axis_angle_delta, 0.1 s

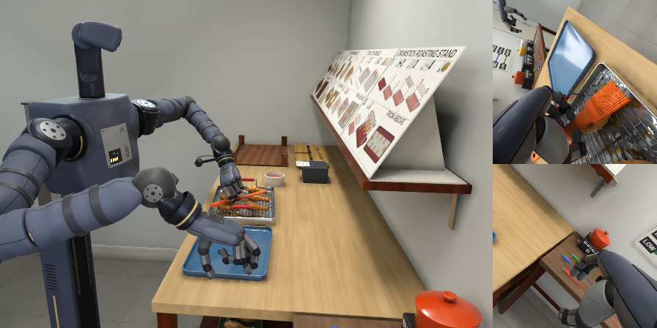R 584 -335 1068, 13 6 -99, 90 42 14, 54, tips 15 12 124, 23 81 125, 6 82 126, -10 40 66, -22 39 60. L 397 282 954, 41 9 -91, -23 97 0, 7, tips 18 -31 107, 18 -61 107, 6 -45 63, -10 -43 56, -22 -41 51. Base. Camera 804 -969 1471, -27 92 -28, 96 29 1

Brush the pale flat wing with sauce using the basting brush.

right position: 0.0 0.0 0.0; thumb: 0.0 0.0 0.0; index: 0.0 0.0 0.0; ring: 0.0 0.0 0.0; little: 0.0 0.0 0.0
left position: 1.2 0.2 0.3; rotation: 0.07 -1.00 0.04 0.5; gripper: 0.0; thumb: 0.0 -0.5 -0.2; index: 0.0 0.3 -0.1; middle: 0.0 0.0 0.1; ring: 0.0 0.0 0.1; little: 0.0 0.0 0.0
